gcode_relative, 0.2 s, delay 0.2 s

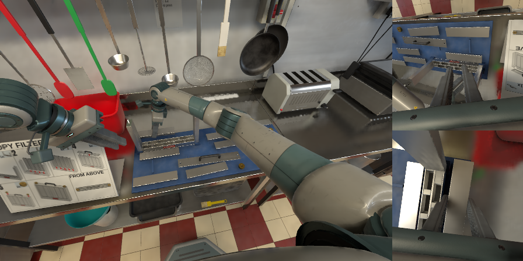R 712 98 70, 0 29 -96, 100 -1 0, 41. L 478 173 300, 25 -38 -89, -4 92 -40, 20. Base. Head -12 49. Camera 133 -12 710, 64 -13 -75, -20 -98 0

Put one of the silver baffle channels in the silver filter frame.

T1 G91 G1 X-37.2 Y-5.6 Z6.8 A2.2 B0.6 C1.2 S31.5
T2 G91 G1 X0.6 Y-47.6 Z6.2 A-3.4 B2.3 C4.9 S19.6
